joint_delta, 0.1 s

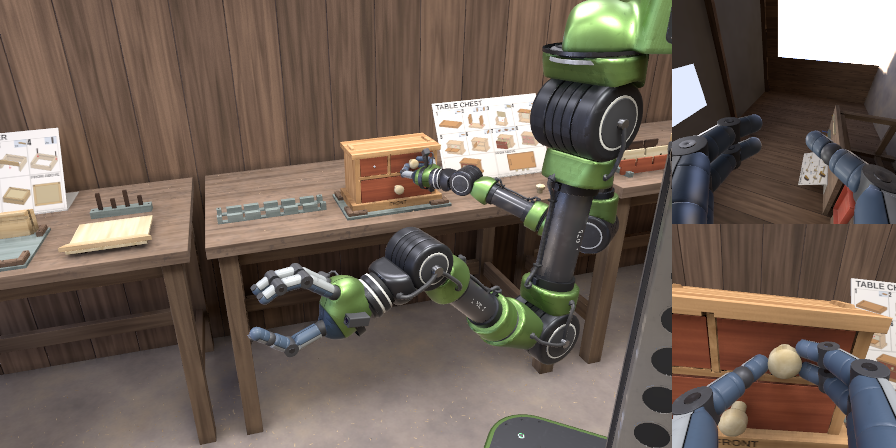R joints 10 -10 117 1 -24 80, 586 -400 956, 65 -76 0, -74 -64 19, 25, tips 0 -22 145, 12 19 146, -12 20 147. L joints 55 0 135 1 -71 0, 390 664 1114, 56 79 25, 15 21 -97, 40, tips 0 29 145, 12 -28 147, -12 -28 147. Torso joints 540. Base. Camera 28 1109 1489, 45 -79 -41, -88 -47 -5

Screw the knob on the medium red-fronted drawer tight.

R495506510464426460509t500495500i500506500m500506500 L500500500500500500500i500500500m500500500 B500500500
